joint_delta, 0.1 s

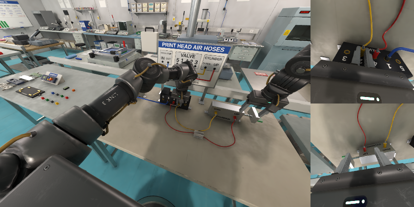R joints 117 27 -116 83 -72 16 144, 638 -268 178, 21 0 -98, -2 100 0, 70. L joints 99 -4 -119 44 -67 18 143, 705 88 56, 20 0 -98, -1 100 0, 12. Torso joints 692. Base. Camera 127 32 546, 70 29 -66, 38 -92 0

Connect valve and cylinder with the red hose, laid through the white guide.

R496495497487502504493500 L486470467421514533472488 B500500500
